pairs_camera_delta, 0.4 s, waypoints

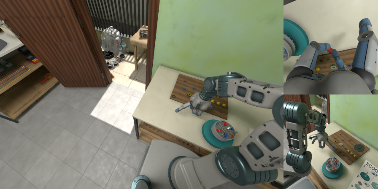R 333 98 704, 2 55 83, -9 -83 55, 10, tips 0 -14 158, 107 0 150, 0 14 158, -115 0 146. Base. Camera 1543, 0 -56 -83

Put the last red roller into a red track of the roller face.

position x=+74 y=+24 z=-77 rotation rx=-1.0 ry=+16.2 rz=+18.4 grip=-10 thumb thumb_x=+0 thumb_y=+5 thumb_z=-2 index index_x=+0 index_y=+0 index_z=+0 middle middle_x=+0 middle_y=-9 middle_z=-3 ring ring_x=+0 ring_y=+0 ring_z=+0 | base forward=+0 left=+0 turn_left=+0.0
